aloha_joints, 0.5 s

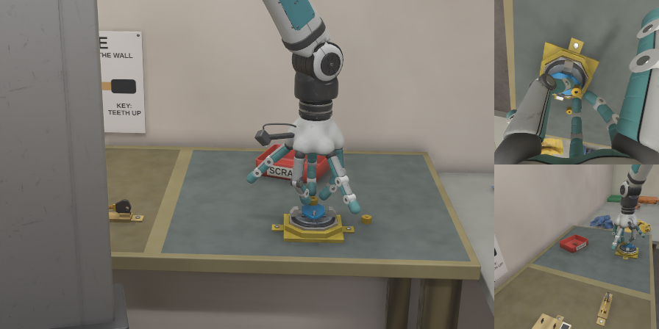R joints 71 50 97 0 32 -21, 240 -516 62, 0 0 -100, 65 -76 0, 26, tips 0 -21 147, 113 -36 129, 13 17 146, -12 17 146, -110 -36 132. Torso joints 823. Camera -1098 -96 647, 91 -20 -35, -21 -98 1
[1.233, 0.879, 1.699, -0.008, 0.564, -0.363, 0.16, 0.000, -0.021, 0.147, 0.113, -0.036, 0.129, 0.013, 0.017, 0.146, -0.012, 0.017, 0.146, -0.110, -0.036, 0.132, 0.823]

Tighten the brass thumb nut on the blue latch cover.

[1.234, 0.887, 1.696, -0.009, 0.557, -0.364, 0.10, 0.000, -0.016, 0.147, 0.112, -0.036, 0.130, 0.010, 0.014, 0.146, -0.009, 0.013, 0.146, -0.113, -0.036, 0.129, 0.823]
